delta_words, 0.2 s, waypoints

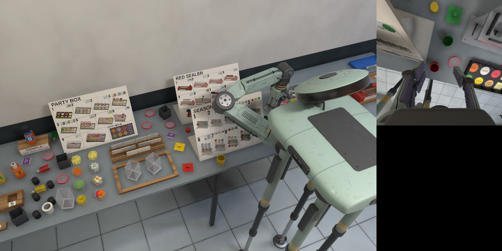R 486 1134 1228, 0 100 0, 80 0 60, 64. Base. Camera 2107, 0 72 69, 100 0 0

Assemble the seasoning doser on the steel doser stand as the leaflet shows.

R left 8 near 10 tipnear 1 ccw 1 B500500500
